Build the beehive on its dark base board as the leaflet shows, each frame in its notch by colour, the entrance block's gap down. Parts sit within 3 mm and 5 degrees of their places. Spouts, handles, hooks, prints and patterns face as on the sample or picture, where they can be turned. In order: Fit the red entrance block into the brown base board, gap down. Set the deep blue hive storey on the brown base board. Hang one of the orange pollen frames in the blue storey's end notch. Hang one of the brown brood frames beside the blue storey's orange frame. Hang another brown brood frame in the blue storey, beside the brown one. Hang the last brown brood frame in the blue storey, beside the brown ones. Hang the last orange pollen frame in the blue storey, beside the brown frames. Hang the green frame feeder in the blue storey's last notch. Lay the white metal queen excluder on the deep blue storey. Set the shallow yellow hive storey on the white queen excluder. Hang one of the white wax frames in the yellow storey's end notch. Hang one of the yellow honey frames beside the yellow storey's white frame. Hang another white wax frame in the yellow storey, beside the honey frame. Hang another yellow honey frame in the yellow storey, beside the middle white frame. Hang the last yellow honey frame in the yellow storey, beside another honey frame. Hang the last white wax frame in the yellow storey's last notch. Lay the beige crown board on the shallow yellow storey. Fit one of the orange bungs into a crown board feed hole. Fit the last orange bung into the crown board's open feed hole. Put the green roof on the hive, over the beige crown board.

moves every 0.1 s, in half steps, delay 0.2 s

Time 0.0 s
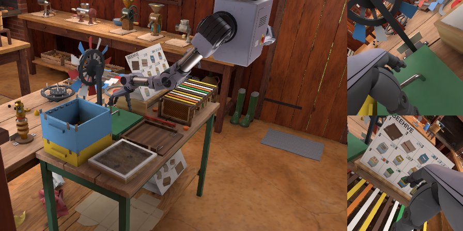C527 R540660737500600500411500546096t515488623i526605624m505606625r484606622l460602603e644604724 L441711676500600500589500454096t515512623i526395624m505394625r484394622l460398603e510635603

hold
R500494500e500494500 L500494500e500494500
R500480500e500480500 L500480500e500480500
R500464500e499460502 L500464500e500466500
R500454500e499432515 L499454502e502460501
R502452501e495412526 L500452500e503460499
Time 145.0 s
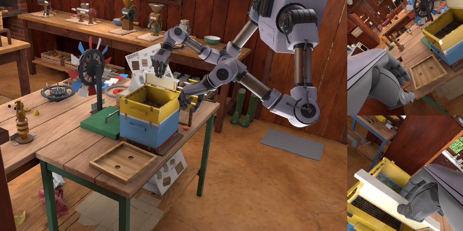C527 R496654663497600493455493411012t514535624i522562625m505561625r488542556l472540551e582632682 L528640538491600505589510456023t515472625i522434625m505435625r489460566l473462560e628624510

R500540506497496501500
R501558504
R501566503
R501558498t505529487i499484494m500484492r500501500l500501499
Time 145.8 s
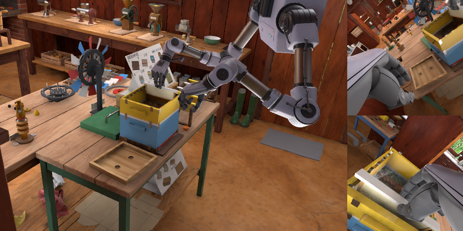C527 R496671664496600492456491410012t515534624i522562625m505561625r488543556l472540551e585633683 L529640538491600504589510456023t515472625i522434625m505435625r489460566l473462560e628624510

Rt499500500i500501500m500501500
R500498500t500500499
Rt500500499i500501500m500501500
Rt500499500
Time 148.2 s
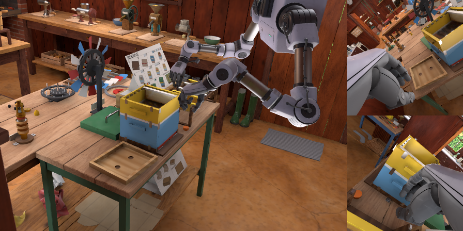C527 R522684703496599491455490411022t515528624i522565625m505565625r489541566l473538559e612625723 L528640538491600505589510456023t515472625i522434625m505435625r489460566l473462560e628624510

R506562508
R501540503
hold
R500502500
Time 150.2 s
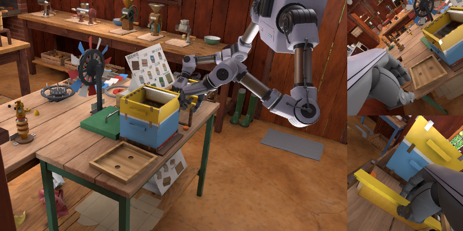C527 R526709709495599490455489412012t515533624i522560625m505560625r489541563l473538557e606629715 L529640538491600504589510456023t515472625i522434625m505435625r489460566l473462560e628624510

R499432502r500500497l500500498
R499410502
R497396497r500501497l500501498
R493394489
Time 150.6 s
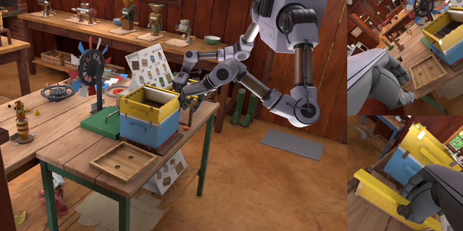C527 R526698709495599491455490412012t515533624i522560625m505560625r488541559l473538554e610627719 L529640538491600505589510456023t515472625i522434625m505435625r489460566l473462560e628624510

R485396476
R476406461r500501498l500501498
R466420447
R454432433
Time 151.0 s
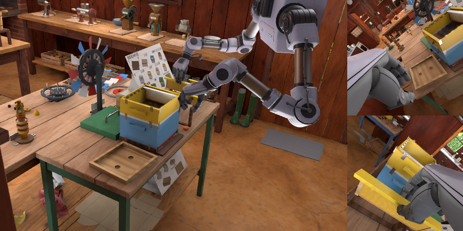C527 R524675705495599491455490411012t515533624i522560625m505560625r488542557l473539553e615620730 L529640538491600505589510456023t515472625i522434625m505435625r489460566l473462560e628624510

R449448422
R447460417
R443464411
R443466411
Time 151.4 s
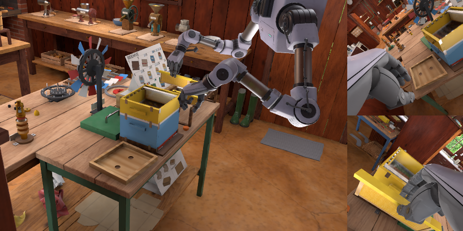C527 R514662690495599491455489412012t515533624i522560625m505560625r488542555l472539551e607625722 L529640538491600504589510456023t515472625i522434625m505435625r489460566l473462560e628624510

R444466414
R444468414
R446476415
R448488415
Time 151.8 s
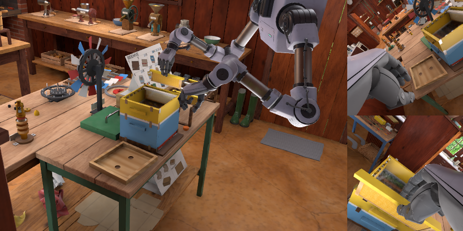C527 R502654671495599490455489412012t515533624i522560625m505560625r488542555l472539551e591632697 L529640538491600504589510456023t515472625i522434625m505435625r489460566l473462560e628624510

R460510439
R478532467
R494534492
R501518498500500500500
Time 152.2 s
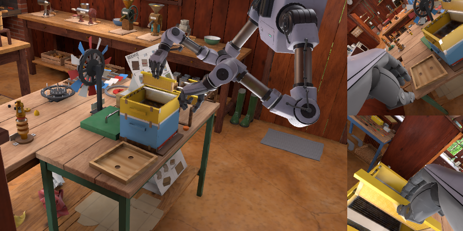C527 R491654656495599490455489411012t515533624i522560625m505560625r488542555l472539551e579631677 L528640538491600504589510456023t515472625i522434625m505435625r489460566l473462560e628624510

hold
R499500502
hold
R499514502
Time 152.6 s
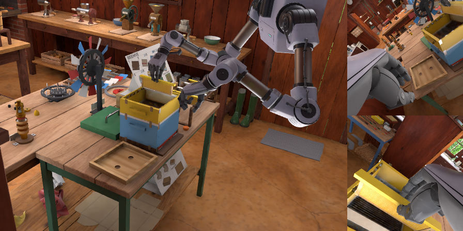C527 R491658655495599490455489411012t515533624i522560625m505560625r488542555l472539551e579631675 L529640538491600504589510456023t515472625i522434625m505435625r489460566l473462560e628624510

R499536502501496498500
R502556501
R502570501
R502564501
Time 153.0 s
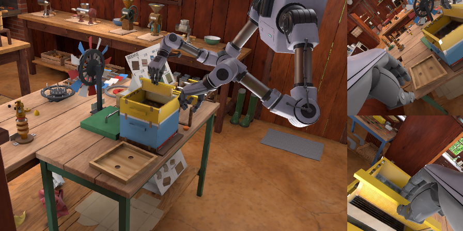C527 R491663655496600491456490411012t515533624i522560625m505560625r488542555l472539551e579631676 L529640538491600504589510456023t515472625i522434625m505435625r489460566l473462560e628624510

R500544500
R500530500
R500522500
R500516500t501515495i499492497m500493497
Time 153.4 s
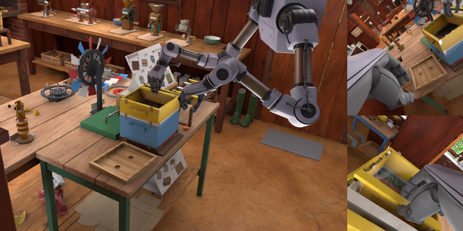C527 R491675655496599491456490411012t515533624i522560625m505560625r488542555l472539551e581632675 L529640538491600504589510456023t515472625i522434625m505435625r489460566l473462560e628624510

Rt500499500i500499500m500499500
Ri500501500m500501500
hold
Rt500500499i500501500m500501500
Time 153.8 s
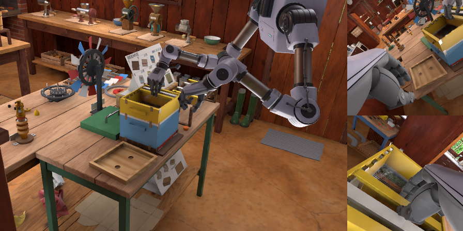C527 R491678655496599491456490411014t515531624i522561626m505561625r488542555l472539551e581632675 L529640538491600504589510456023t515472625i522434625m505435625r489460566l473462560e628624510

Rt500499500
Rt500497500i500502499m500502499
hold
R501490503t500496500
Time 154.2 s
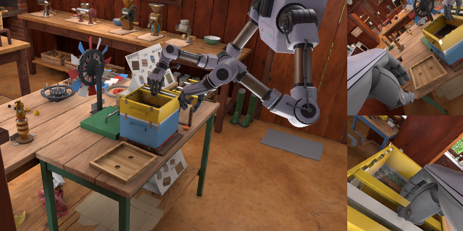C527 R491678655496600491456490411016t515532623i522563626m505563626r488542555l472539551e581632675 L529640538491600504589510456023t515472625i522434625m505435625r489460566l473462560e628624510

R501470503
R510458512500494500500t500496502i500501501m500501501r500498510l501498508
R526460533500484500500t500500501
R541472551500478500500
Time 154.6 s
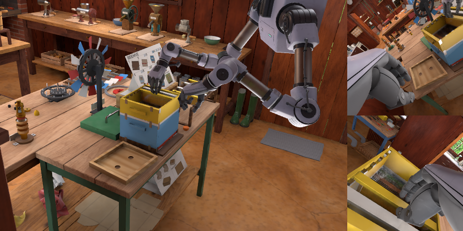C527 R492674656496600491457490410021t515528623i522564625m505564625r488542556l472539551e581632675 L529640538491600504589510456023t515472625i522434625m505435625r489460566l473462560e628624510

R549490558500476500500r500500503
R545502552498476499500t500501500l500500501
R534502542498482499500
R518500526498490499500
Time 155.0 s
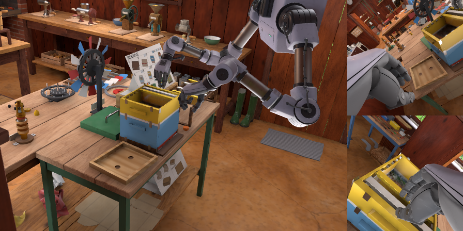C527 R501669667497600491472490405022t515528624i522565626m505565626r489540566l473537559e585633686 L529640538491600505589510456023t515472625i522434625m505435625r489460566l473462560e628624510

R509502510
R502500501500498500500
hold
R498500499
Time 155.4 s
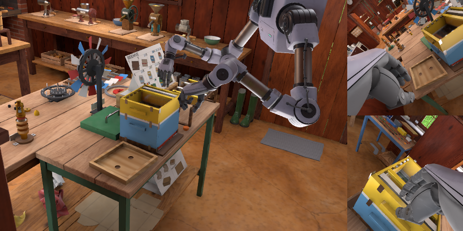C527 R505670671498599489479489403022t515529625i522565626m505565626r489540566l473537560e587632693 L529640538491600505589510456023t515472625i522434625m505435625r489460566l473462560e628624510

B499497497
B495488490
B489475481
B484463472
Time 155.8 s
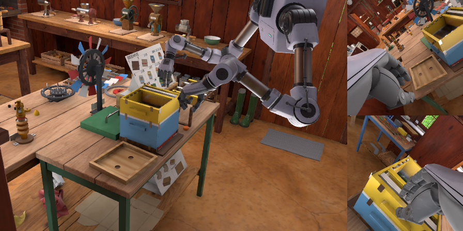C527 R505670672498599489479489403022t515529624i522565626m505565626r489540566l473537560e587632694 L528640539491600504589510455023t515472625i522434625m505435625r489460566l473462560e628624510

B479454465
B476449460
B475447458
B475447458
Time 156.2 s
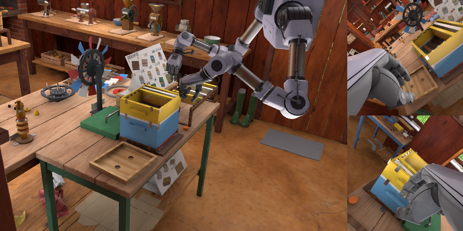C527 R518669702497599490470490405022t515529624i522565626m505565626r489540566l473537560e600632712 L529640567492600505584510447023t515472625i522434625m505435625r489460566l473462560e625624526

B477450461
B481458468
B485468475
B491480484
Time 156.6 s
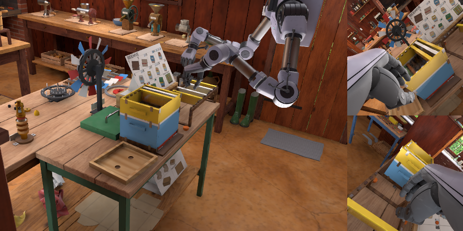C527 R539669738496599490458489410022t515529625i522565626m505565626r489540566l473537560e622632739 L533640603493600506577510437023t515472625i522434625m505435625r489460566l473462560e624624551

hold
hold
hold
hold
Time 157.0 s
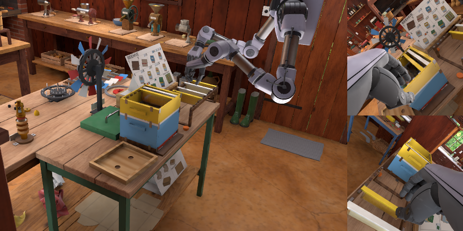C527 R547669749495599490455489411022t515529625i522565626m505565626r489540566l473537560e632632749 L536640614493600506575510434023t515472625i522434625m505435625r489460566l473462560e625624562

hold
hold
R501522503
R501548503500502500500
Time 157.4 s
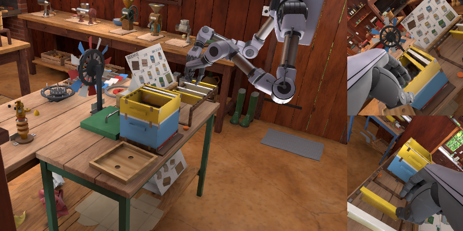C527 R547670748495599490455489411022t515529625i522565626m505565626r489540566l473537560e632632748 L535640613493600507575510435023t515472625i522434625m505435625r489460566l473462560e625624561

R502572501
R500588500
R500594500
R500594500
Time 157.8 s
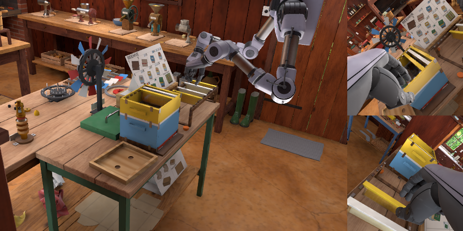C527 R547682749495599490454489412022t515529625i522565626m505565626r489540566l473537560e632633747 L536640613493600506575510435023t515472625i522434625m505435625r489460566l473462560e625624561

R500586500
R501576503
R500556500
R500538500t500502500i500497500m500498500
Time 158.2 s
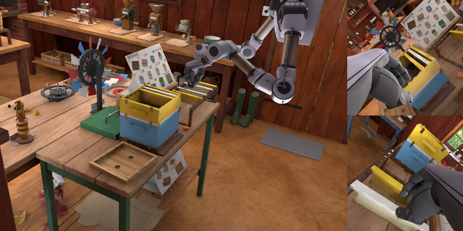C527 R547702749496599490454489412022t515529625i522565626m505565626r489540566l473537560e627631744 L536640614493600506575510435023t515472625i522434625m505435625r489460566l473462560e625624561

R500518500t500505500i499494500m500495500
R500506500t500505500i499494500m500494500
R500502500t500505500i499494500m500494500
Rt501507498i500496498m500497498
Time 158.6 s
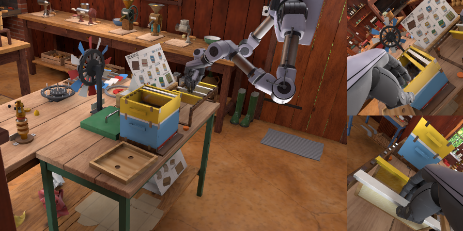C527 R547709749495599490454489412016t515531625i522562626m505562626r489540566l473537560e622630744 L536640614493600507575510435023t515472625i522434625m505435625r489460566l473462560e625624561

Rt502519493i499491496m500493496r500500498l500500498
Rt503529488i499486494m500488493r500500497
R500496500t504531486i499484494m500486493r500500497l500500497
R500474500t504530487i499483494r500500497
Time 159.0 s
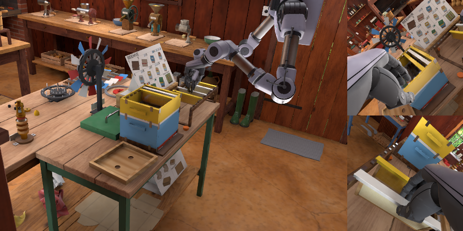C527 R547709749495599491454489412013t515533624i522561625m505561625r489540565l473537558e622630744 L536640614493600507575510435023t515472625i522434625m505435625r489460566l473462560e625624561

R500446500r500500497l500500498
R498418499r500500497l500500498
R495404496r500500497l500500498
R474406482498504499500
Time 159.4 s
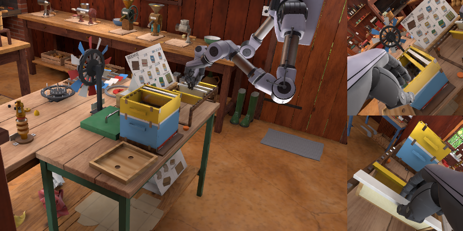C527 R547701749495599491454490412012t515533624i522560626m505561625r489540561l473537556e626631744 L536640614493600507575510435023t515472625i522434625m505435625r489460566l473462560e625624561

R453416466498508499500m500486493r500501497l500501498
R434430453500510500500
R426438446500512500500
R424446445500512500500r500501499l500501498
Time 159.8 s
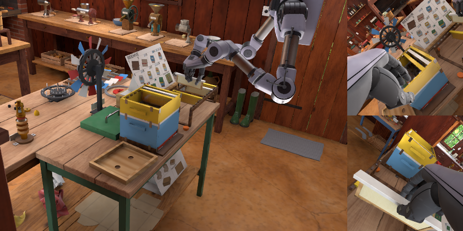C527 R540681744495599491451489414012t515533624i522560626m505561625r488541557l473538553e627632742 L536640614493600507575510435023t515472625i522434625m505435625r489460566l473462560e625624561

R422444444500514500500
R424444445500514500500
R426446446500512500500
R428446446499512502500r500501500l500501500
